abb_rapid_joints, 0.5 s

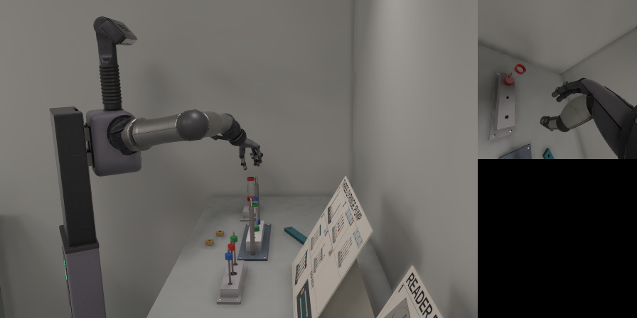R joints 116 65 63 123 -117 -52 54, 499 -143 206, 10 1 -100, 96 26 10, 41, tips 12 12 104, 20 66 106, 5 66 105, -8 34 55. Torso joints 807. Base. Camera -221 -1709 604, 39 90 -21, 91 -40 -4
MoveAbsJ [116.3,65.0,62.9,123.2,-116.8,-52.4,53.9], vmax, fine, tool0;
g_MoveTo 41.2;
Set_thumb [12.3,12.2,104.4];
Set_index [20.4,65.6,105.6];
Set_middle [5.0,66.3,105.5];
Set_ring [-8.2,34.0,55.2];
Set_torso [807.2];
Set_base [0.0,0.0,0.0];

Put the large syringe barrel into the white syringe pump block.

MoveAbsJ [110.8,50.3,63.4,108.0,-96.7,-39.2,24.0], vmax, fine, tool0;
Set_thumb [12.4,12.1,104.3];
Set_index [20.4,65.1,105.6];
Set_middle [5.0,65.9,105.4];
Set_ring [-8.2,34.0,55.3];
Set_base [0.1,0.0,0.0];
